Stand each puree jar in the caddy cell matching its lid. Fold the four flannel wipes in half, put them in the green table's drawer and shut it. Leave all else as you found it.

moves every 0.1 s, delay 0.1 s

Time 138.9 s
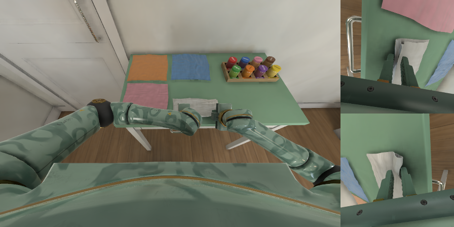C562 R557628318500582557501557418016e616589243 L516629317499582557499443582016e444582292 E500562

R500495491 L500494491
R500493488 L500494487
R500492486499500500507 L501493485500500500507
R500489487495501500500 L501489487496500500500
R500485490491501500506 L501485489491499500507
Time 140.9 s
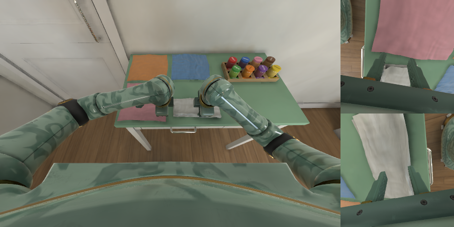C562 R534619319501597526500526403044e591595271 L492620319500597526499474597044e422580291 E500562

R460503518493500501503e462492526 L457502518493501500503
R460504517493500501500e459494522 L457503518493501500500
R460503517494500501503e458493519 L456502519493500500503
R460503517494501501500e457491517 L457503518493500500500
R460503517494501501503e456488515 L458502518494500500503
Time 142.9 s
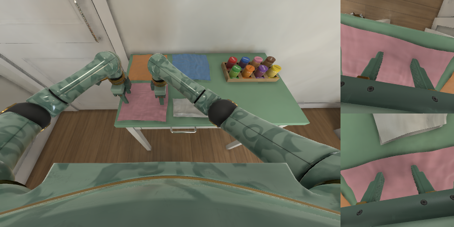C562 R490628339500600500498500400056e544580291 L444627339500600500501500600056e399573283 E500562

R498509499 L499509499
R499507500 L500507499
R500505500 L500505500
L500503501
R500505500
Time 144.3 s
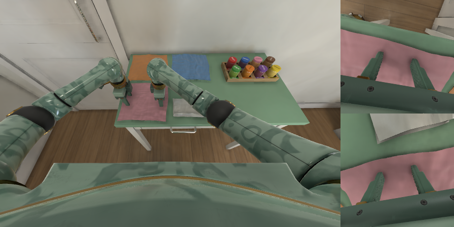C562 R488631339500600500499500400055e542580291 L443632340500600500501500600056e399576282 E500562

hold
L500501501
L500502501
hold
hold
L500502500
L500504500
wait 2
R500504500500500501492 L500504500500500500492
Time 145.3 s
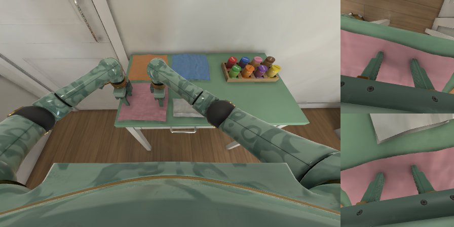C562 R488631339500600500498500400055e542580291 L443633340500600500501500600056e400576282 E500562

R500502500500500501490 L500504500500500500490
R501502500500500500492 L500504500500500500490
hold
hold
L500504500500500500490
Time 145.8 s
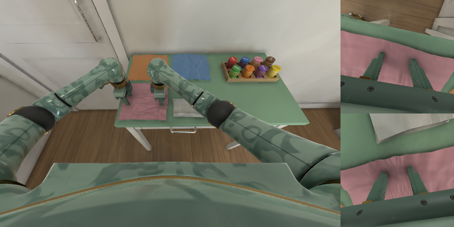C562 R488631339500600500499500400041e543581291 L444633340500600500501500600047e400576282 E500562

hold
hold
R501502501500500500503
R501502501500500500492 L500504500500500500490
R501502500500500500490 L500504500500500500490
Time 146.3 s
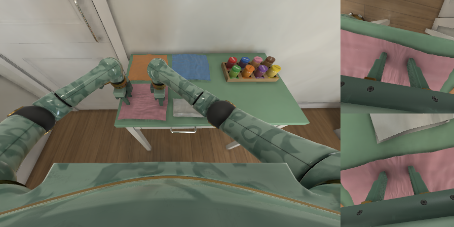C562 R488631339499600500499500400044e543581291 L444633340500600500501500600033e400576282 E500562

R501502500500500500490
hold
L500504500500500500503
R501502500500500499492 L500504500500500500493
L500504499500500500490
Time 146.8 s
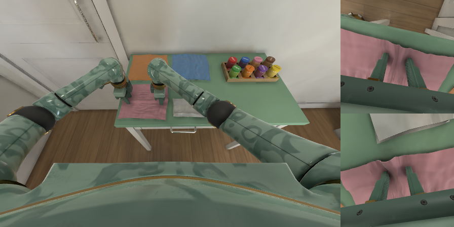C562 R488631339499600500499500400033e543581291 L444633340500600500501500600035e400576282 E500562

hold
hold
R501502501500500500493 L500504500500500500493
hold
hold
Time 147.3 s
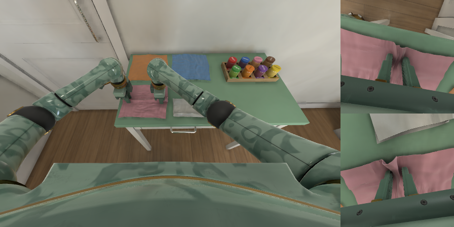C562 R488631339500600500499500400020e543581291 L444633340500600500501500600020e400576282 E500562

hold
R501502500500500500491 L499504500500500500490
L499504500500500500490
L499504500500500500503
R501502501500501500503
R501502501500501500496 L500504499499500500493
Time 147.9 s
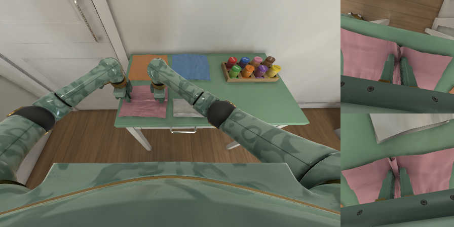C562 R488631339499600500499500400013e543581291 L444633340500600500501500600013e400576282 E500562

L500504499499500500493
L500504499500500500504
hold
L499504500500500500495
hold
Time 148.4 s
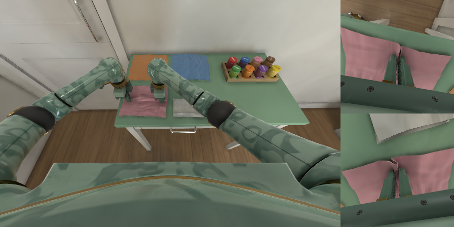C562 R488631339499600500498500400009e543581291 L444633340500600500501500600006e400576282 E500562

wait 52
R501501500 L499502499
R501499500 L499501499
R501498500 L500500500
R500497500 L500499500
R500497500
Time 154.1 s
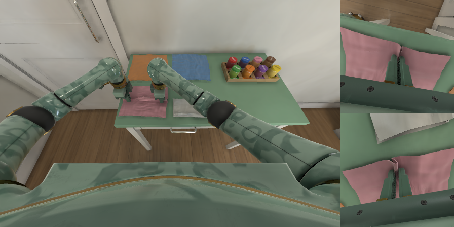C562 R489631339499600500498500400008e543581291 L444633339500600500501500600003e400576282 E500562

hold
hold
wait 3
L500499498
hold
hold
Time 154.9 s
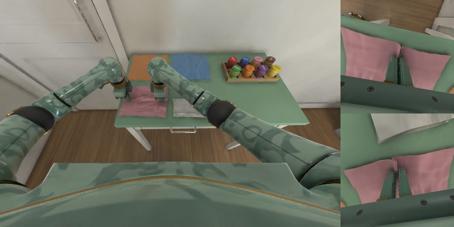C562 R488630339499600500498500400008e543581291 L444632339500600500501500600003e400576282 E500562

hold
R500496499 L500496500
R500492499 L500491500
R500486500500499499500 L500485500
R501482500 L499482500
R500480501 L499480501
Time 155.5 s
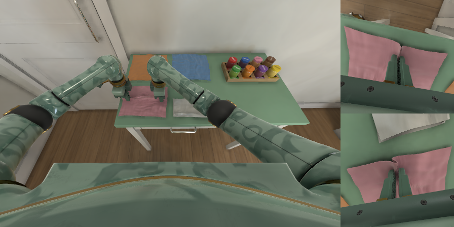C562 R489628339500600500498500400008e543580291 L444630339500600500501500600003e399574282 E500562

R501481501 L500480501
R500481502501500500500 L500480502502501500500
R500480503504500500500 L500480503504501500500
R500480503506500500500 L500480503505500500500
R501480503507500500500 L500480504506499500500
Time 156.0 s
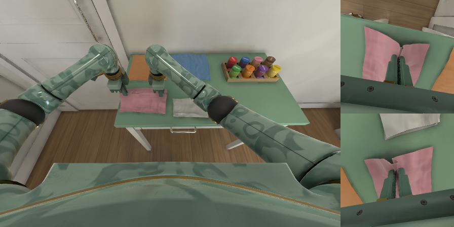C562 R489618340500600502499502400008e543577293 L443620340500600502502498600003e396569284 E500562

R501480504506500500500 L500480504507500500500
R500480504506500499500 L500480504507500500500
R500480505507500499500 L500479504507500500500
R500480504507500500500 L500480504507500500500e497497499
R501484503505500500500 L500484504505500500500
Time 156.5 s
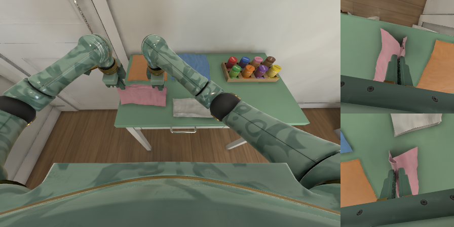C562 R489607342501599515499515401008e545576295 L443609343500599515502485599003e393565283 E500562

R500488502503500500500 L500488502504500500500
R500494502502500500500e503496504 L500493501
R500497500
hold
hold
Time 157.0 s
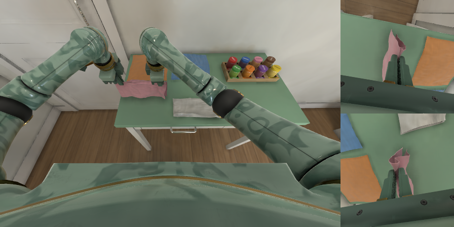C562 R489602343500598521499521402008e547574296 L443603344500598520501480598003e392565283 E500562

hold
hold
R500500500
hold
R500501500501500500500 L500501500501500500500
R500504502503500500500 L500504502503500500500
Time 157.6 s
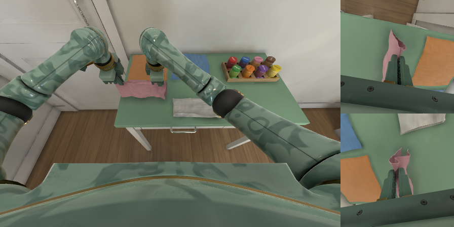C562 R489602343500598520499520402008e546574296 L443603344500598520501480598003e392565283 E500562

R500509503505500500500 L499508502506500500500
R500514502508500500500 L499513500508500500500
R500516498509500500500 L500515496509500500500
R501516492508500500500 L501515491509500500500
R500515488507500500500 L500514488508500500500
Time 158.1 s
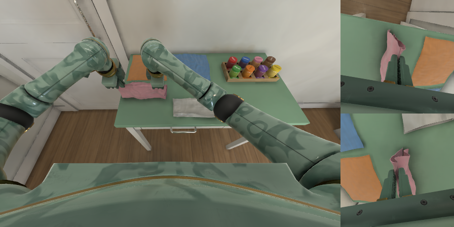C562 R489607344500595530499530405008e549578294 L443608344500595530501470595003e391569279 E500562

R500514486507500500500 L500514486506500500500
R500513486506500500500 L500514486506500500500
R501513486506500500500 L500514486506500500500
R501514486505500499500 L501514486506500500500
R501513485505500499500 L500513485505500500500
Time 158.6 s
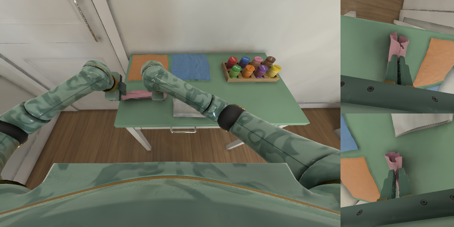C562 R489615338500591542499542409008e553585289 L443616338501591542501458591003e387574270 E500562

R501512485505500500500 L500512485505500500500
R501511484505500500500 L500511484505500500500
R500510483504500500500 L501511483504500500500
R500510482503500500500 L501511482503500500500
R501510482503500500500 L500511482503500500500
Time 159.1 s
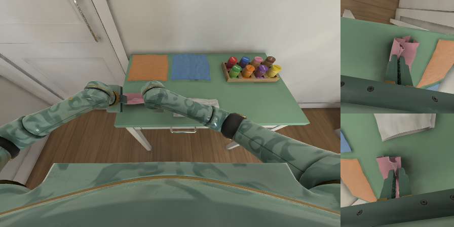C562 R489621330501587549499549413008e557591284 L444622330501587550501450587003e384577261 E500562

R501510483504500500500 L500510482504500500500
R500510483504500500500 L500509483504500500500
R500510482503500499500 L500510483504500500500
R501509484503500499500 L500509484503500500500
R501507487503500500500 L501507487503500500500
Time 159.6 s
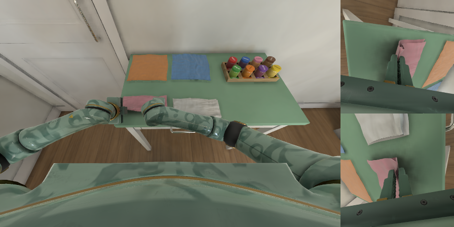C562 R489626321501584555499555416008e559596278 L444628321501584555501445584003e381578253 E500562

R501505491 L501504491
R500502496 L500502495
R500500499
L500500500
hold
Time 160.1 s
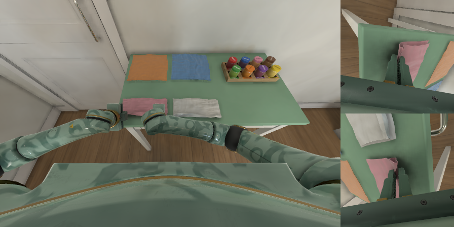C562 R489629317501582557499557418008e560598276 L444630317501582557501443582003e380578250 E500562

R500499499501500500505 L500499500500500500510
R500498499 L500498499501500500507
R500497499500500500503 L501497499501500500503
R501497498 L501498498
R501496496500500500503 L501497497500500501503
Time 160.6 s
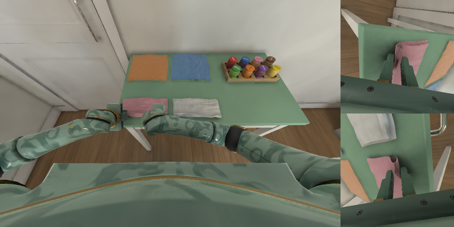C562 R489628317501582557499557418016e560598276 L444629316501582558501442582016e380578250 E500562

R500495493 L500496493
R500494490 L500495489
R500494487 L500494486
R500492486499500500508 L501492486498500500507
R500488487495500500500e491505489 L501487488494500500500
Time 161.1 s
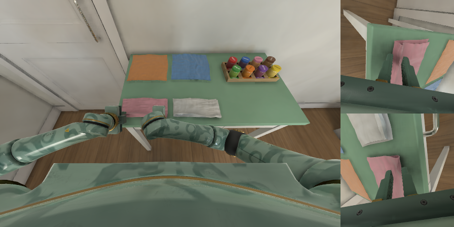C562 R490625312501582557499557418027e559600273 L444627312500582558502442582026e379577248 E500562

R500483490490501500506 L500483491490500500507
R500479494485501500500 L500480494486499500500
R500481496486500500500 L501481496486500500500
R500489498492500500500 L501487498491500500500
hold
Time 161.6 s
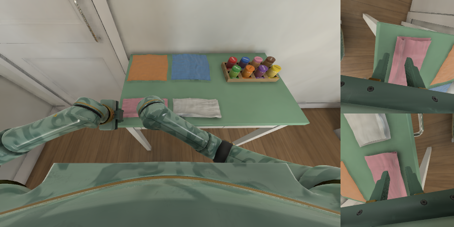C562 R490617308500592540498540408033e549603264 L444618308501591541501459591033e379575254 E500562

hold
hold
B501501500
B506505500
B513511500
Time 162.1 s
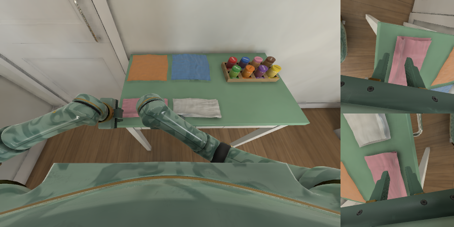C562 R490617308501592540498540408033e547604262 L444618308500592540501460592033e379574255 E500562

B520517500
B524521500
B524521500
B520517500
B513511500
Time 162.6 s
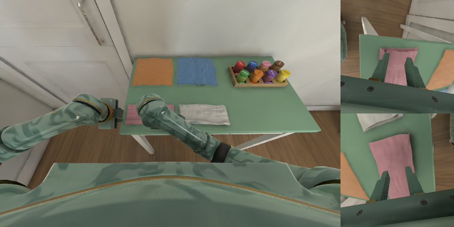C562 R490617308501592540498540408033e548604261 L445618308500592539501461592033e380574254 E500562

hold
B501501500
B501501500
hold
B503502500
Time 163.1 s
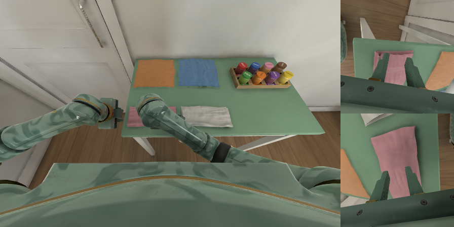C562 R490617308501592540498540408033e547604263 L444618308500592540501460592033e379574255 E500562

L500500500 B504503500
B504504500
B504504500
B505505500
B506505500
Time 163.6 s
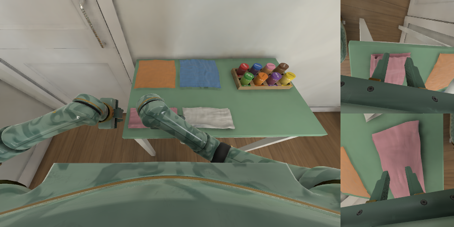C562 R490617308501592540498540408033e547604262 L444618308500592540501460592033e379574255 E500562

B506505500
B507506500
B508507500
B508507500
B508507500
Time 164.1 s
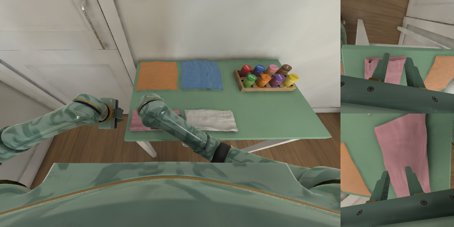C562 R490617308501592540498540408033e547604262 L444618308500592540501460592033e380574255 E500562

B508507500
B508507500
B508507500
B509507500
B509507500
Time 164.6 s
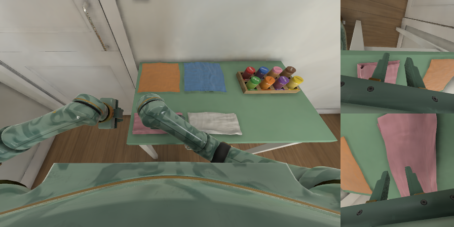C562 R490617308501592540498540408033e547604262 L444618308500592540501460592033e380574255 E500562

B509507500
B508507500
B508507500
B508507500
B508507500
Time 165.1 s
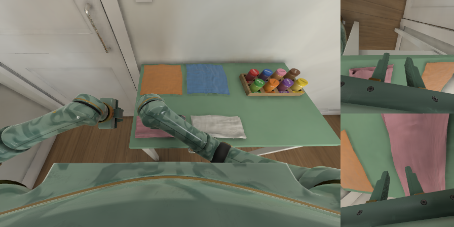C562 R490617308501592540498540408033e547604262 L444618308500592540501460592033e379574255 E500562

B507506500
B506506500
B506506500
B506505500
B505504500
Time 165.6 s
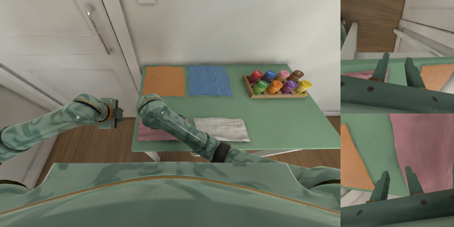C562 R490617308501592540498540408033e547604262 L444618308500592540501460592033e379574255 E500562

B504504500
B504503500
B503502500
B502502500
B502502500
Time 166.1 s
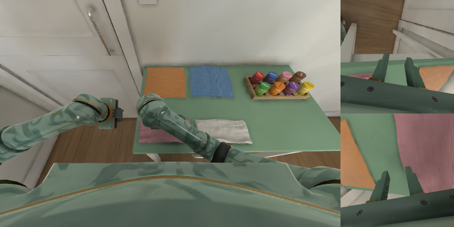C562 R490617308501592540498540408033e547604262 L444618308500592539501461592033e379574255 E500562

hold
hold
hold
hold
hold
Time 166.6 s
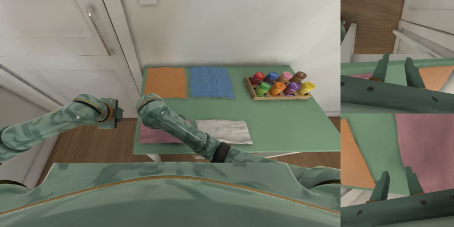C562 R490617308501592540498540408033e547604262 L444618308500592540501460592033e379574255 E500562

hold
hold
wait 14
R504498508498500500503 L504498508498500500503
R509496517497500500506 L509496517497500500505
R514495529495500500500 L515494529495500500500
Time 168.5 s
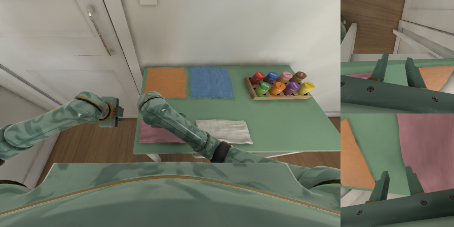C562 R491616310501592538498538408039e547603263 L445618310500593538501462592038e380575257 E500562

R518493536493499500503 L518493536493500500504
R519492539492499500500e502486525 L520491539492500500500
R519492540492500500503e504484528 L520491540492499500503
R520492540492500501500e510479534 L520491540492499500500
R520491540492500501504e521473541 L520491539492500500504
